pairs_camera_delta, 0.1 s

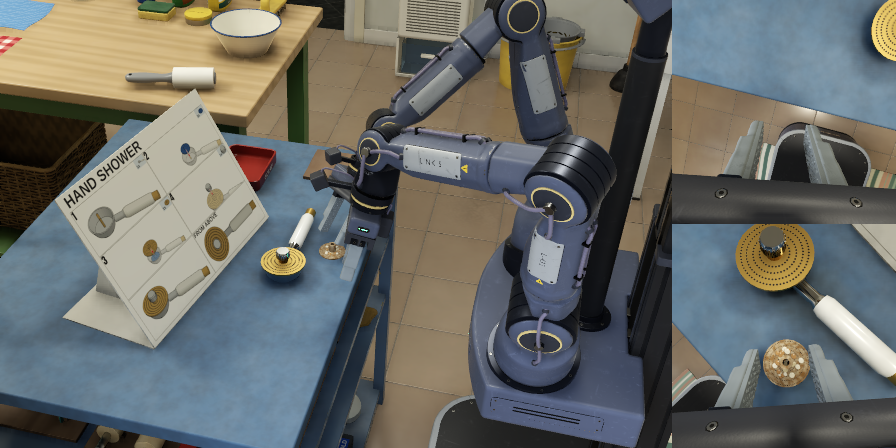R -5 16 1650, -44 86 25, -58 -48 66, 44. L 21 69 1416, -25 82 51, 10 -50 86, 36. Base. Camera 1030, 1 -81 -59

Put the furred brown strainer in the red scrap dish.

R: position x=+0 y=+15 z=+11 rotation rx=+0.0 ry=-0.1 rz=+0.0 grip=-16 | L: position x=+0 y=+0 z=+0 | base forward=+0 left=+0 turn_left=+0.0
